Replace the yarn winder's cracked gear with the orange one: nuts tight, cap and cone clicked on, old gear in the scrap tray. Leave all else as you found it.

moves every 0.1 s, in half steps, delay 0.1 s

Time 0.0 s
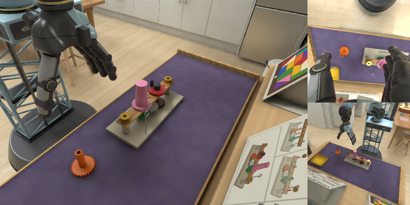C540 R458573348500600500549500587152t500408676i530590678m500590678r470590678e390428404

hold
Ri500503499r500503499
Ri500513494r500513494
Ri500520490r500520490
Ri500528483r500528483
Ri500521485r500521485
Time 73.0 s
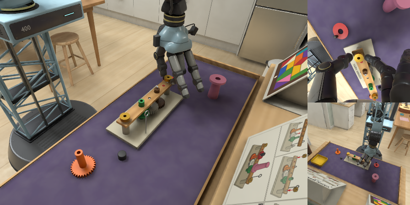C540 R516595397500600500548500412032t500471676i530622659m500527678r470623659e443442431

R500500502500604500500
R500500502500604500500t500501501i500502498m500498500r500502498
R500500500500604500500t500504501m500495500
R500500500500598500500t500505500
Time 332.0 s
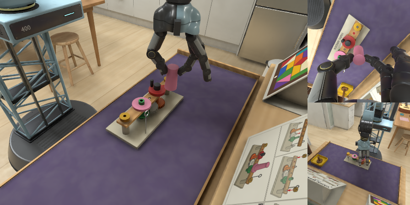C540 R512574374503600499600497494024t500476675i530595676m500523677r470596676e426436416

R408496453
R422510459
R448524473500502500500
R473528486
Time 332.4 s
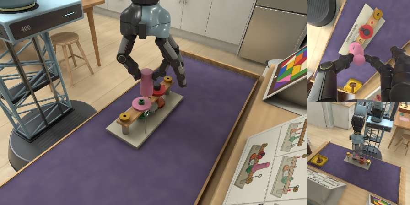C540 R496575366503600499600497493024t500476675i530595676m500523677r470596676e417432414

R491522495
hold
hold
hold
hold
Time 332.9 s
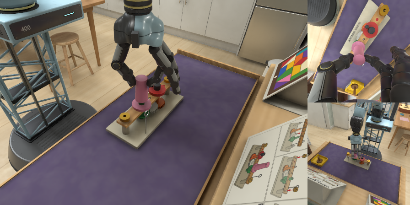C540 R495578365503600499600497493024t500476675i530595676m500523677r470596676e418433413

hold
R500504500
R500508500
R500512500
R498512500500498500500
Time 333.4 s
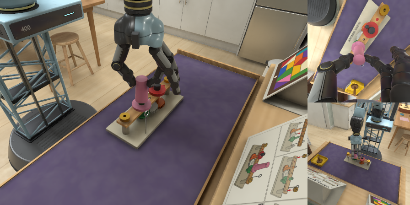C540 R495579365503600499600497493024t500476675i530595676m500523677r470596676e419434412

R498512500
R500512500
R500508500
R500504500
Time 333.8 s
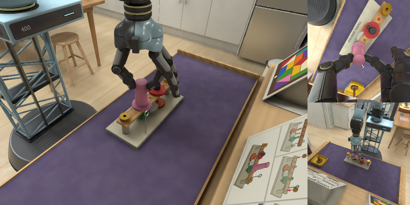C540 R495582365503600499600497494024t500476675i530595676m500523677r470596676e420435411

hold
hold
R500504500
R500510500
R500514500
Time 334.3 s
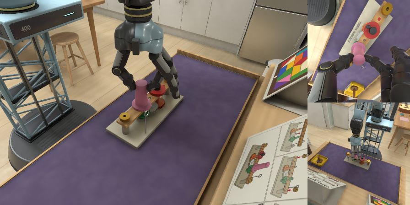C540 R495582365503600499600497494024t500476675i530595676m500523677r470596676e420435411

R500518500
R500518500m500467485r500499500
Rt500522492
R500510500m500466485r500499500
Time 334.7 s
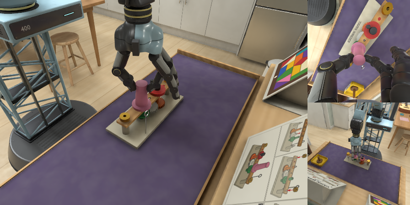C540 R495583365503600499600497494024t500476675i530595676m500523677r470595676e420435411

R500506500
R500500500
R500496500t500522491
R500496500
Rt500521492m500468486
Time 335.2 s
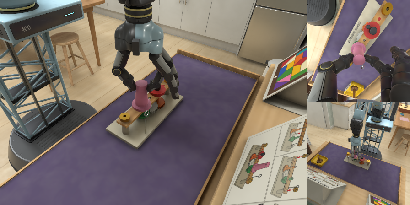C540 R495582365503600499600497494024t500476675i530595676m500523677r470594676e420435411

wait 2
Rt500520492m500469487
Rt500515495m500477491
Rt500505499m500492498
Rt500499500m500499500
Rm500501500
Rt500499499
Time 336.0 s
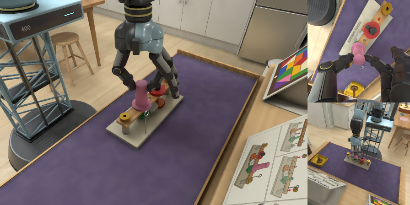C540 R495582365503600499600497494027t500474676i530595676m500525678r470594676e420435411

Rm500500499
Rt500498499m500502499
Rt500494500i500510495m500505499r500510495
Ri500517491m500505500r500517491
Rt500496501i500517490m500503501r500517491
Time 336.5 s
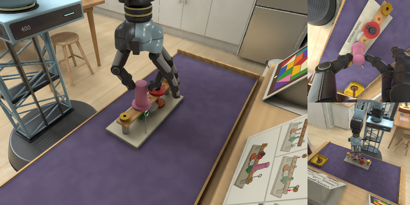C540 R495582365503600499600497494036t500469675i530604672m500529677r470603672e420435411

Ri500516489r500516489
Ri500513490r500514489
Ri500510492r500511491
Ri500506495
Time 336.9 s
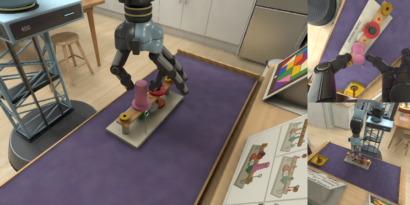C540 R495582365503600499600497494040t500468676i530621660m500530678r470621660e420435411

hold
R500498500r500502499
R498482500i500501499
R498460500t500498500m500502500
R494436503t500495500m500505500
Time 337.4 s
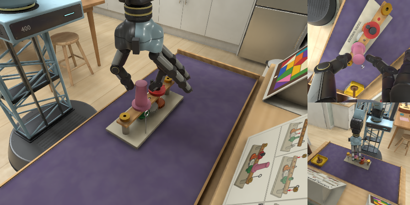C540 R495581365503600499600497494040t500467676i530624657m500530678r470625657e419434412

R491420508t500491500m500509500
R478406516500500502500t500489500m500511500
R466402524501500504500t500489500m500511500
R460418527m500507500
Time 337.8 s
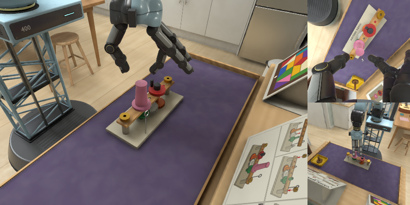C540 R492565367503600499600497493055t500460676i530625657m500538678r470625657e412428418

R462444525503500504500
R471480517
R483504509
R495512505
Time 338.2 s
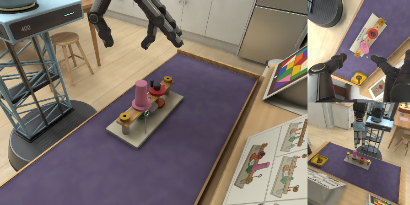C540 R485553372501600500600499493068t500453676i530625657m500545678r470625657e403422427

R498506502500500502500
hold
hold
hold
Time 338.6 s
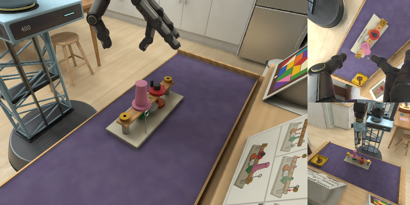C540 R484554373500600500600500494069t500453676i530625657m500545678r470625657e403422427

hold
hold
hold
hold
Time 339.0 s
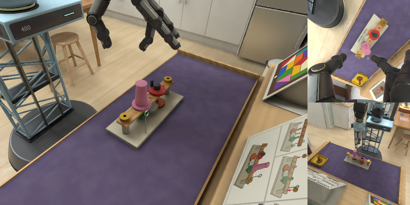C540 R484555373500600500600500494069t500453676i530625657m500545678r470625657e403422427

hold
hold
hold
hold
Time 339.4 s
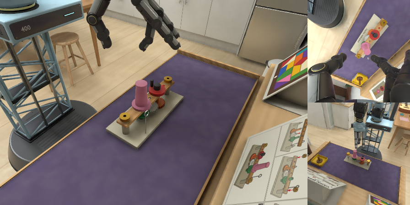C540 R484555373500600500600500493069t500453676i530625657m500545678r470625657e403422427

done
